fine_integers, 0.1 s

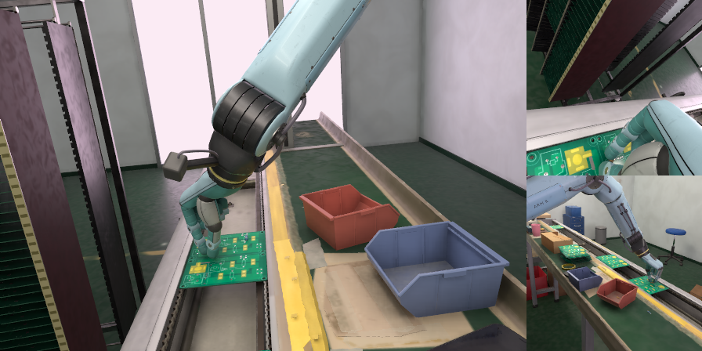R 742 486 17, -1 0 -100, 100 -1 -1, 0, tips 15 38 124, 16 57 126, 6 45 64, -10 43 57, -22 41 52. Camera 272 809 302, 68 -67 -30, -72 -69 -10
74234,48582,1748,-22256,-22109,55,0,1511,3849,12432,1596,5670,12575,628,4473,6413,-976,4256,5727,-2184,4139,5172

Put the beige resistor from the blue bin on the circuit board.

74258,48577,1497,-22252,-22116,23,0,1514,4507,12233,1692,5060,12371,626,4478,6528,-983,4271,5744,-2124,4083,5280
